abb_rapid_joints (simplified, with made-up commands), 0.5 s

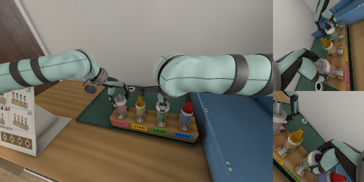R joints 121 43 -77 107 108 -106 123, 514 13 1007, -1 0 -100, 100 2 -1, 49, tips 12 9 104, 18 70 105, 3 69 105. L joints 112 86 -80 115 121 -65 30, 519 188 1008, 0 1 -100, -73 69 1, 48, tips 13 -9 105, 18 -71 105, 3 -70 105. Torso joints 149. Base. Head 14 21. Camera 221 25 1276, 79 23 -57, 24 -97 -6
T_ROB_R: MoveAbsJ [120.7,43.3,-76.6,106.8,108.0,-105.9,123.3], v10, fine, tool0;
T_ROB_R: g_MoveTo 48.6;
T_ROB_R: Set_thumb [11.9,8.6,104.4];
T_ROB_R: Set_index [17.9,70.2,105.3];
T_ROB_R: Set_middle [2.8,69.4,105.0];
T_ROB_L: MoveAbsJ [112.1,86.0,-80.0,115.1,120.7,-64.9,29.9], v10, fine, tool0;
T_ROB_L: g_MoveTo 48.4;
T_ROB_L: Set_thumb [13.1,-9.2,104.7];
T_ROB_L: Set_index [17.9,-70.5,105.2];
T_ROB_L: Set_middle [3.2,-69.9,105.4];
Set_torso [149.4];
Set_base [0.0,0.0,0.0];
Set_head [14.2,20.7];

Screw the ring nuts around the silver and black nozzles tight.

T_ROB_R: MoveAbsJ [98.1,46.2,-51.6,101.0,113.8,-87.3,38.0], v200, fine, tool0;
T_ROB_R: g_MoveTo 57.2;
T_ROB_R: Set_thumb [11.9,4.2,104.4];
T_ROB_R: Set_index [17.9,74.6,105.3];
T_ROB_R: Set_middle [3.8,74.4,105.0];
T_ROB_L: MoveAbsJ [131.0,74.1,-96.4,121.8,109.6,-98.7,125.2], v200, fine, tool0;
T_ROB_L: g_MoveTo 58.0;
T_ROB_L: Set_thumb [13.2,-3.6,104.7];
T_ROB_L: Set_index [18.0,-74.8,105.2];
T_ROB_L: Set_middle [3.3,-74.2,105.4];
Set_torso [148.6];
Set_base [0.2,0.0,0.0];
Set_head [14.2,20.6];
